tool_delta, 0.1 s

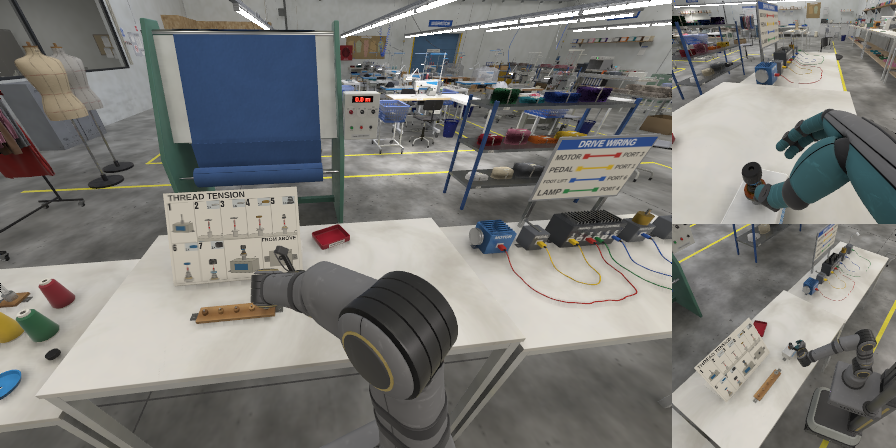R -26 500 472, 0 70 71, 100 0 0, 42, tips 13 13 105, 18 66 106, 4 68 105. Base. Camera 636, 0 57 82, 100 0 0

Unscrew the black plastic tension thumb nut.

R502502527500499499483t500508498i500493499m500496499 B500500500
